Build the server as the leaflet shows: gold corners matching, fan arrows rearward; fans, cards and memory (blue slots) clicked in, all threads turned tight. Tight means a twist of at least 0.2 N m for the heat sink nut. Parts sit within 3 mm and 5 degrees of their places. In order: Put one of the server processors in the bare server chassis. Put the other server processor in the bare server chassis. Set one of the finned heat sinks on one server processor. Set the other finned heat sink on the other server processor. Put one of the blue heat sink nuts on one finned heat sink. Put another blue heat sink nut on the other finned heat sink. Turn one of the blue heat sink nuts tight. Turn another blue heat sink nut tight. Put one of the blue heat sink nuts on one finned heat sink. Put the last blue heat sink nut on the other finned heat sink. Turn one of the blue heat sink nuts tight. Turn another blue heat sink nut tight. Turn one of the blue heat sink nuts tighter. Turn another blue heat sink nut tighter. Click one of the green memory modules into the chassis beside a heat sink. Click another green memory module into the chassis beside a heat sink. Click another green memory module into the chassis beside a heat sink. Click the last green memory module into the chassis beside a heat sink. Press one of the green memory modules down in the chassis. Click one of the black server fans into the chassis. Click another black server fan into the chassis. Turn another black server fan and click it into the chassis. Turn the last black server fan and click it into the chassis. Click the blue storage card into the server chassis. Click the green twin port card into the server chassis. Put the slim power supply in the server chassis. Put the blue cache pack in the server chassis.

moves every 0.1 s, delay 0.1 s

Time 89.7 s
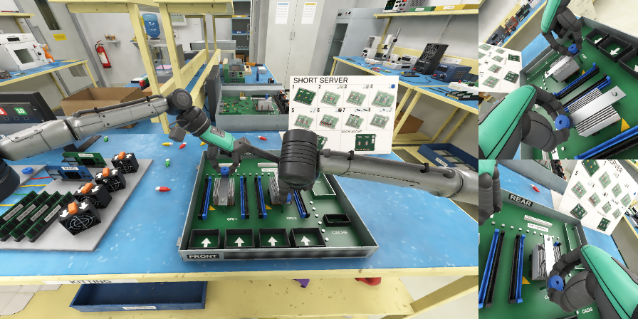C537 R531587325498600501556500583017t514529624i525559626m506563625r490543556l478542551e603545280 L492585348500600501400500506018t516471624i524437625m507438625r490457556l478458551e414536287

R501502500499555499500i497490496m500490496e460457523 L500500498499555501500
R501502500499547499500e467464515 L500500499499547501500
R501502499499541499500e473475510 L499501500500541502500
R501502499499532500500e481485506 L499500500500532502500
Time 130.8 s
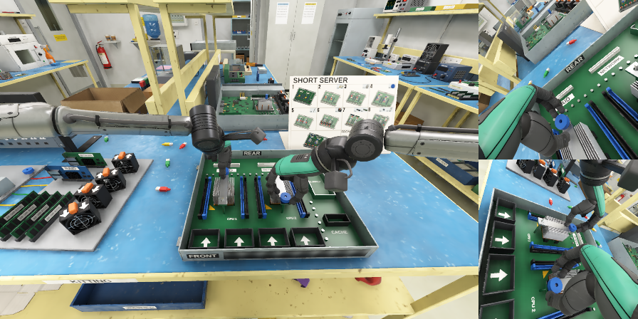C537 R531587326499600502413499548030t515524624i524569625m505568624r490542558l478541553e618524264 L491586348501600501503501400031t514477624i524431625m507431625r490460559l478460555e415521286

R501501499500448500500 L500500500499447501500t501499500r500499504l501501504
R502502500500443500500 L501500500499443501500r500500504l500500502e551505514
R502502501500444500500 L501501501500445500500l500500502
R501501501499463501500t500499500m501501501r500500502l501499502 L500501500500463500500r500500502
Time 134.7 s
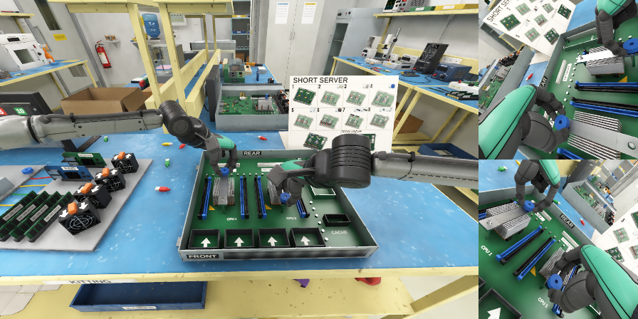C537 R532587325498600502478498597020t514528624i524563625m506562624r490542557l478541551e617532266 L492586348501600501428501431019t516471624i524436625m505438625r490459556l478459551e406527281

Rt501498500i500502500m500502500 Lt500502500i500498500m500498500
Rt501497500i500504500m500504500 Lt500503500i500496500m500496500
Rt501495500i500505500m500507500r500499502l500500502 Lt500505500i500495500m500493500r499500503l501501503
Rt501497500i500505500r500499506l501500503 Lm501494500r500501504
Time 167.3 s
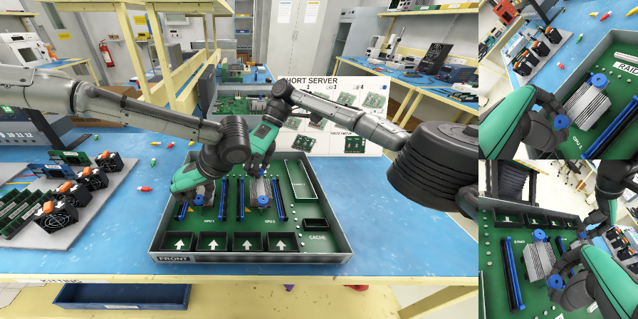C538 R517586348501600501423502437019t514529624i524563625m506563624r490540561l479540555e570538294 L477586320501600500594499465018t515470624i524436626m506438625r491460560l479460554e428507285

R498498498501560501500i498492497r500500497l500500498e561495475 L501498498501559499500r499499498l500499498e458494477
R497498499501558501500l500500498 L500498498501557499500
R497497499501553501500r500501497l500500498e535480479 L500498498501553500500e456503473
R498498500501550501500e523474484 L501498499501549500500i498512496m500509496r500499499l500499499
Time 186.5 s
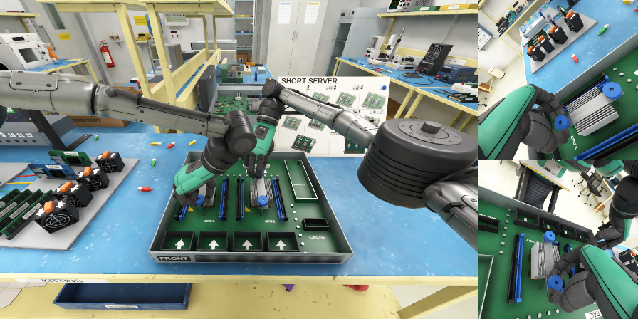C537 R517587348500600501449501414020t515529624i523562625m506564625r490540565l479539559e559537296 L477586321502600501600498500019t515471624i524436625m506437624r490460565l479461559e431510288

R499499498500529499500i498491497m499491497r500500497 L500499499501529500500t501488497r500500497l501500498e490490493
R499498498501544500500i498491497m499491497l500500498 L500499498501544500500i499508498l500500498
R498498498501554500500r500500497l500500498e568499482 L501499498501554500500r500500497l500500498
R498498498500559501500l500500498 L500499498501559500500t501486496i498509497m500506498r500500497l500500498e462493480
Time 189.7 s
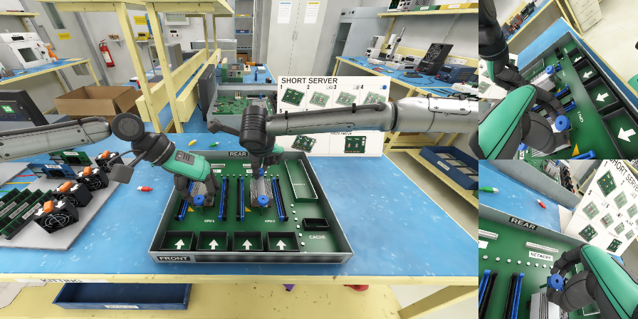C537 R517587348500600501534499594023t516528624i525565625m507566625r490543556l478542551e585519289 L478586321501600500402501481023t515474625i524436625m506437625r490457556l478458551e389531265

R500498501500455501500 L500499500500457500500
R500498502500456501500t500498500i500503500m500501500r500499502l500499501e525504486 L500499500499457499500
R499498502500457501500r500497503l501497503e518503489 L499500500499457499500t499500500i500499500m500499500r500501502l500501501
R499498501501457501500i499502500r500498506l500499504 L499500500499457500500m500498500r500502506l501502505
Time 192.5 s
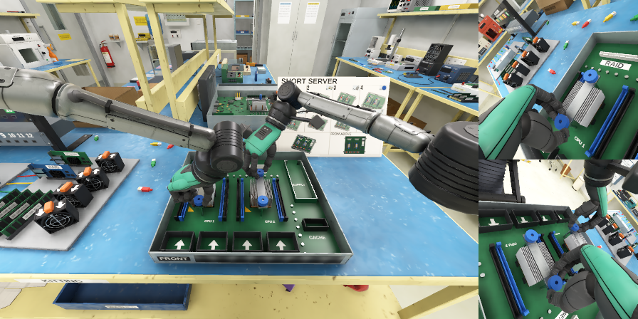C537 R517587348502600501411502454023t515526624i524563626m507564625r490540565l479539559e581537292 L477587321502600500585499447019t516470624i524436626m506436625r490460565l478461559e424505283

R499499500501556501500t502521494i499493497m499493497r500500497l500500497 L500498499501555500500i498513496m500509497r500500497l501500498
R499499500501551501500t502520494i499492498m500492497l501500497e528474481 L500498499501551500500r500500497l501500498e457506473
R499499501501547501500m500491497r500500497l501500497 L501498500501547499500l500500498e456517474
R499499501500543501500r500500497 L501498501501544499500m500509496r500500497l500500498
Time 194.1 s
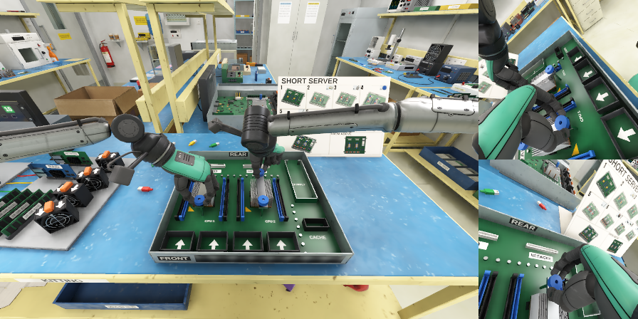C537 R517587348500600501550499586019t516529624i523562625m506563625r490542556l478541551e581520290 L478586321501600501400501499018t516471624i523438625m506438625r490458556l478458551e392532268

R501501500500536499500t500515496i499493498m500494498 L501501498500537500500t498481494i498511496m500507497r500499500
Rt501517495i499493498m500493497
R502501499500502500500t502519494i499492498m500492497 L500501498499503501500
hold
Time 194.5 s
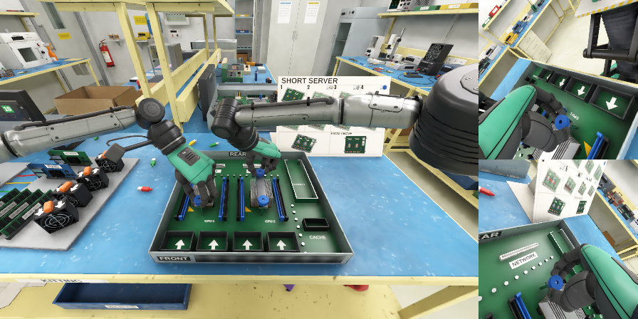C537 R517586348500600501587499549018t515529624i523561625m506563625r490543556l478542551e567521293 L478586321503600501413502549018t518470624i523437625m505438624r490457556l478458551e399535276

hold
R501501499500488500500t501514496i499494498m500494498e510494497 L501500499500489501500t498486496i499508498m501506498
R501500499500474500500t500505499i500498499m500498499 L501500499500476500500t499495499i500503499m500502499
R501500498499459500500t500499500i500501500m500501500 L501499499500461500500t501500500i500499500m500499500e476494476
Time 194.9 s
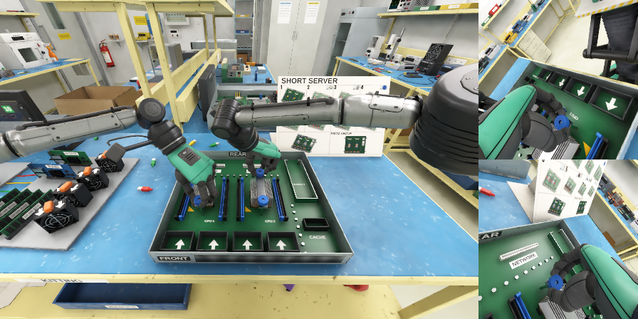C537 R517587348500600502585499553018t515529624i524561625m506563625r490543556l478542551e568520293 L478586321501600501411501545018t517471624i523438625m505438624r490457556l478458551e399535276

R501500499499450500500t499499500i500501500m500502500e542492487 L501499499499451500500t502501500i499498500m499499500
R501500499500448501500t499498500i500501500m500502500 L501498500499449499500t503501500i499497500m500498500
R500499500500450501500t499498500i500502500m500503500 L501497500499452499500t502501500i500498500m500497500
R500499499500452501500t499497500i500503500m500503500e536503484 L501498500499455499500t501502499i500496500m500496500
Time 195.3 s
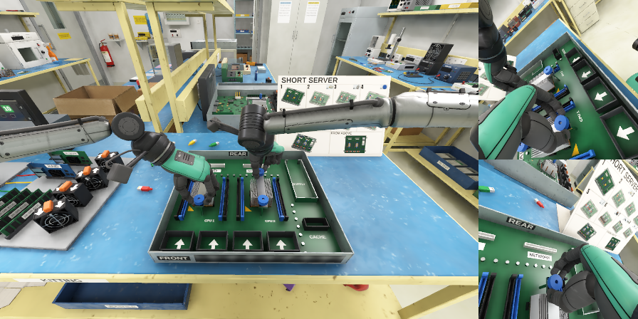C537 R517586348501600501537499593023t515527624i524564625m506565625r490543556l478542551e583517289 L478586320501600500401501483023t516474625i523436625m505436625r490457556l478458551e390531265

R499498500500454501500 L500499500499456500500i500497500
R500497501501455501500i500503500r500499501l500500501 L499500500499457500500
R499499501500456501500m500501500r500498504l501498503e521504488 L499500500499457500500t499501500i500499500m500499500r500501502l500501502
R499498501501457501500i500502500m500501500r500499503l500499503 L500499500500458500500m501499500r500503504
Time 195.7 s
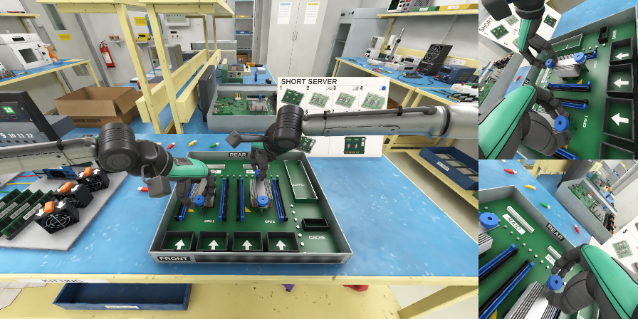C537 R517587349501600500473500596029t515524624i524567625m506568625r490543556l478542551e596520283 L478586321501600500431501428028t517476624i523432625m505433625r490457556l478458551e387528262

R498498500501458501500m500501500r500498506l501498505 L500500500500459500500t498500500i501499500m501498500r500502506l501502505
R499498499501458501500 L500500500499459500500r500501504l501503504
R499498499500458501500i500501500r500500504l500500503e503532503 L499501500499459501500t499500500l501502505
R500498499500457501500r500501503l500500502e496541507 L499501499499457501500r500500502l500501504
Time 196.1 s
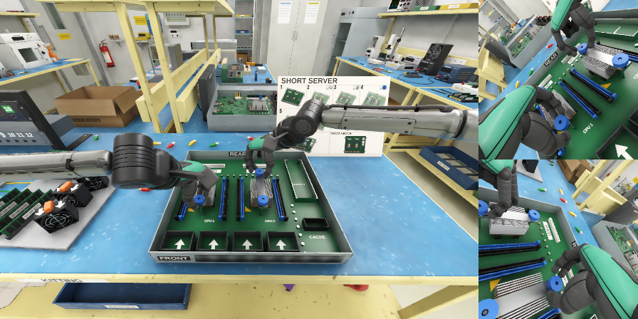C537 R516586349501600501424501565030t515524624i524569625m506569625r490540562l479539556e600524281 L478586321503600501482501402030t516476624i524431625m506431625r490460561l478460555e392527267

R501500499500452501500r500500502l500500502 L500501499499452501500r500500502
R502501499500447501500r500500502 L500501500498447501500r500500502e545496535
R502501500501444501500r500499501 L500501500498444501500r500500502e548494532
R502501501501450501500l501500501 L500500500499450501500r500500502e543486523
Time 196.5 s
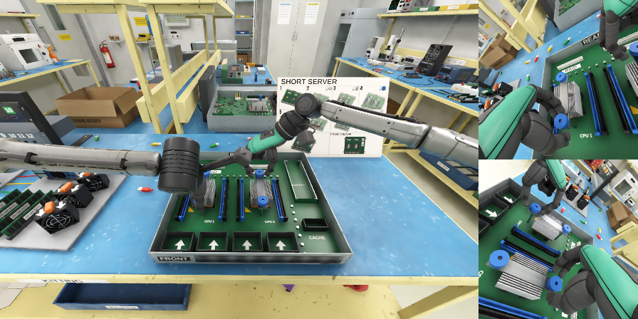C537 R517587348501600501400501504031t515524624i524569625m506569625r490541565l478539559e594538286 L477587321503600501547500412030t515476624i524431625m506431625r490460564l478461559e405525280

R501499501500470500500 L500500500499469501500
R500499499500489499500
R500499499
hold
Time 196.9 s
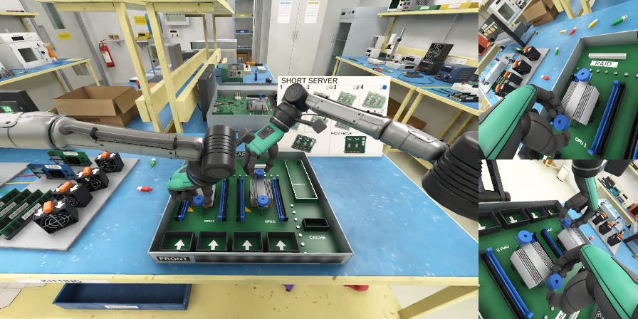C537 R517587348500600501409500458031t515524624i524569625m506569625r490540566l479539559e583540291 L477587321502600501582499443030t515476624i524431625m506431625r490460566l478461559e417521286

Rt500504500i500496500m500497500 Lt500497500i500503500m500503500e503496500
Rt500505500i500495500m500496500 L500499500t500496500i500504500
R499500500t500505500 Li500504500m500504500e502493499
Rt500505500i499495500m500496500 Lt500497500i500504500m500504500
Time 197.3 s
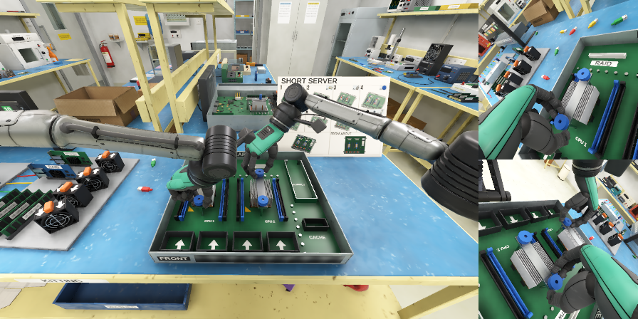C537 R517587348500600501409501458026t515526624i524567625m506567625r490540566l479539559e583540291 L477587321502600501582499443026t515474624i524433625m506433625r490460566l478461559e417520286

Rt501500500i499495500m500496500 L500499500t500497500i500504500
R500500500i500497500m500496500 Lt500502500i499500500m500504500
Rt501512497i499495499m500496499 Lm500504501
Rt502528490i498489495m499491495r500500497l500500498 Lt500497500i499502500m501500500
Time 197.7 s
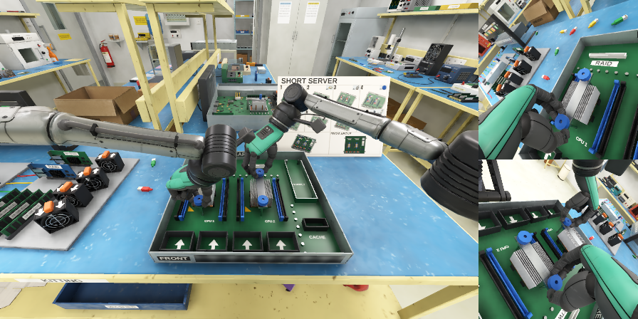C537 R517587348500600501409501458022t515527625i524563626m506564625r490540566l479539559e583540292 L477586321502600501582499443022t515473624i524436626m506436625r490460566l478461559e417519286

Rt504540482i497482493m499484492 Lt501481495i499510497m500506497r500500499l501500499
Rt505539481i497481492m499484491r500500497l501500497 Lt502472491i499515495m499511494r500500497l501499497
Ri497480492m499483492r500500497 L500500500t502475492m499511495
Rr500500497l501500498 Lt503474490i498514495m499512494r500500497e501494499
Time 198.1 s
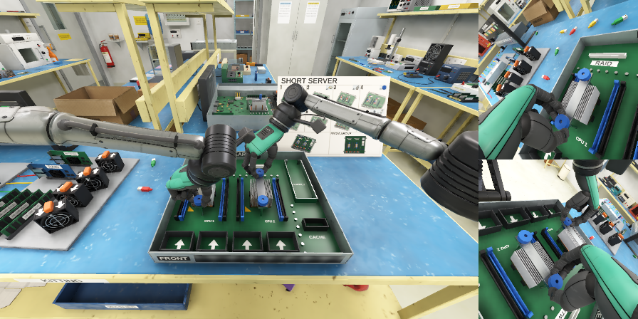C537 R517587348500600501409501458017t514531624i524563625m506563624r490540563l479539557e582540292 L477586321502600500582499443019t515471624i524437625m506437625r490460565l479461558e417519286

Rr500500497l500500498 Lt504474490m500511495r500500497l500500498
Rt505537482r500500497l500500498 Ll500500498
R498499499500506500500 L500499500500506500500i497514495r500500497l500500498
R498499499500525500500r500501497l500501498 L500499500500525500500t505474490i497515495m499512495r500500497l500499498
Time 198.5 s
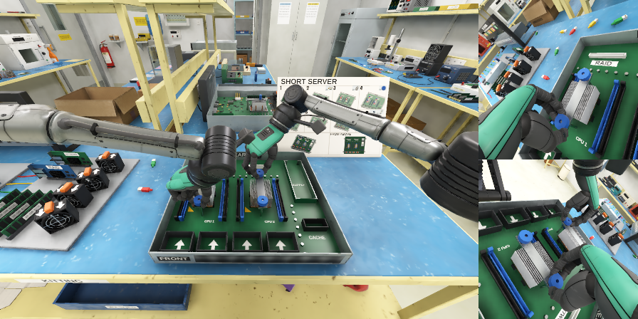C537 R517588348500600501409501458016t514532624i525562625m504563624r490540560l479540555e582540292 L477587321502600501582499443017t514470624i524437625m506438624r490460561l479460555e417518286

R499499499500537500500 L500499500501537500500m499511495l500499498
R499499499501527501500 L500499500501527500500t504472488i498517494m500511495r500499498l500499498
R498499500501511501500r499501499l500501498e510501495 L501499500501511500500t503468486i498520492m500512494r500499498l500499498e494494494
Lt501472488i498519493m500510495
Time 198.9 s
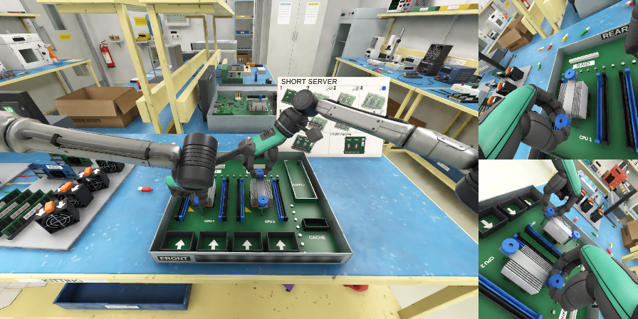C537 R517587348500600501400501494016t514531624i525561625m504562624r491541557l479540553e593540287 L477587321501600501556500417016t518469624i523436625m505440624r490459558l478459553e410518282

R499499500500500500500 Lt501469486i497520492m500512494r499499499
Rt506537482r500502499 Lt502465483i496522491m500514493
R499499500500503500500e501495500 L501499501500504500500r499499499
R499499501500513500500e509493495 L502499501500514500500r500498499
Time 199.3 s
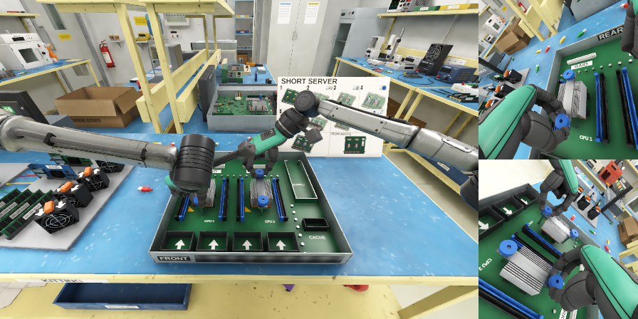C537 R517587348500600501400500496016t514531624i525561625m504562624r490542556l478541551e594540287 L477587321501600501555500416016t517469624i525437625m506440624r490458557l478458551e410516281

R499500501500520500500 L502499501500521499500
R499499501500515500500 L501499501500515499500
R499499501
hold
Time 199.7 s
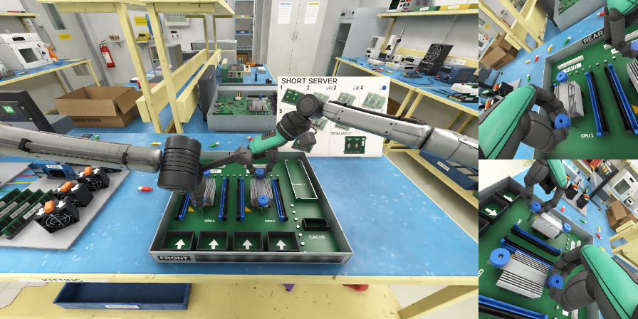C537 R517587348501600501401500516016t514531624i525561625m504562624r490543556l478541551e598538285 L477587321502600500537500407015t515469623i526437625m506440624r490457556l478458551e405517278

hold
R499500501501518500500 L502499500501519500500
R499500501501537500500e509495495 L502499500501537500500e472505477
R499499501501533501500e512484491 L502499500501534499500t506465484i494522491m500513494
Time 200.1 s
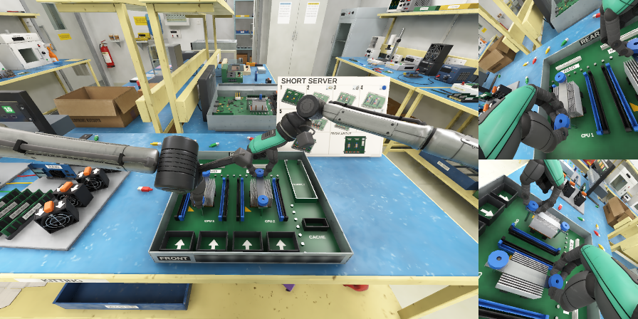C537 R517587348501600501403500525015t515531624i525561625m504562624r490543556l478541551e599537284 L477587321501600500528500404015t514469623i526437625m506439624r490457556l478458551e403517276

R499500501501516501500
L503499500500505500500
hold
L502499500
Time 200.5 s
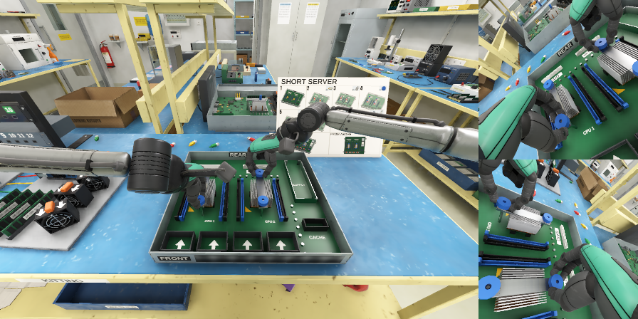C537 R517587349500600501415499552015t514531624i525561625m504562624r490543556l478541551e602533282 L477587321501600501499501400016t515469624i521436625m506439624r490457556l478458551e396519271

R500500501500500500500
R500500501500512500500 L502499500500512499500
R500500502500529500500 L502500500500529499500
R500500502500535500500 L502499499501535499500
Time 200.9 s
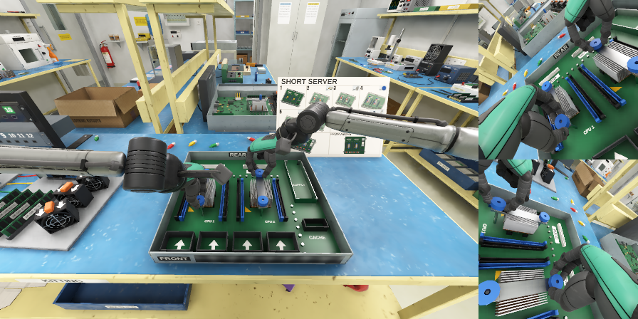C537 R517587348500600501421499561015t514531624i525561625m504562624r490543556l478541551e602532281 L477587321501600501487501401016t517469624i521436625m506440624r490457556l478458551e395520269

R500500502500523500500t505537482i496481492m501483491 L502499499501523499500
Lt500465483i500524490m500510495
hold
L504499499500501500500
